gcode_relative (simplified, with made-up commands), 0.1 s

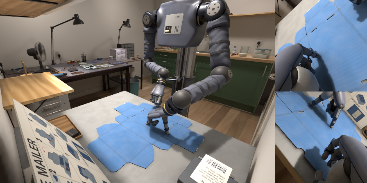R 304 73 19, 11 5 -99, 92 38 12, 13, tips 17 27 107, 17 67 108, 6 43 74, -10 40 66, -22 39 60. L 477 196 12, 2 -1 -100, -13 99 -1, 72, tips 15 13 123, 16 -105 124, 6 -43 74, -10 -40 66, -21 -39 60. Base. Camera 931 529 440, -64 -66 -39, -72 69 0

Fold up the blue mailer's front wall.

T1 G91 G1 X2.1 Y-5.0 Z-6.4 A0.0 B0.1 C-0.3 S13.1
T2 G91 G1 X0.0 Y0.0 Z0.0 A0.0 B0.0 C0.0 S56.9
